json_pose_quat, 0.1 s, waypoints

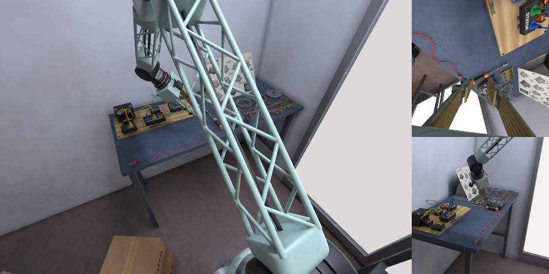R 855 -163 158, -4 -61 -79, 81 -49 33, 45. Base. Camera 54 172 744, 65 -33 -68, -45 -89 0
{"arm": {"position": [0.855, -0.163, 0.158], "rotation": [0.278, 0.847, 0.422, -0.165], "gripper": 0.045}, "base": [0.000, 0.000, 0.000]}

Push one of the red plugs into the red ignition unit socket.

{"arm": {"position": [0.826, -0.166, 0.147], "rotation": [0.309, 0.801, 0.464, -0.220]}, "base": [-0.001, 0.000, 0.000]}
